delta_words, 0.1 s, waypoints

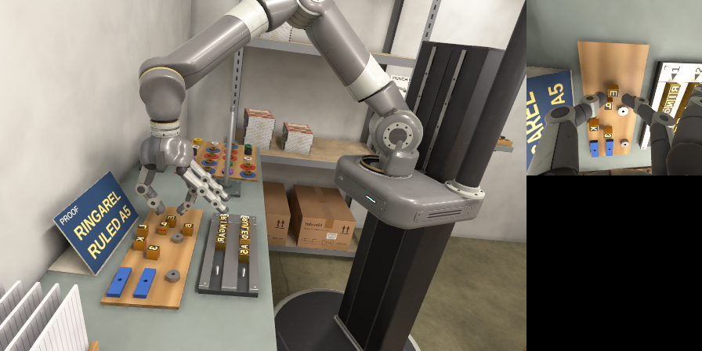R -167 400 687, 8 100 0, 100 -8 3, 26, tips 0 -26 176, 30 125 157, 0 23 178, -30 125 157. Base. Camera 463, 5 39 92, 99 -13 0

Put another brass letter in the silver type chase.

R down 17 cw 1 close 1t500500500i500500500m500500500r500500500 B499500500
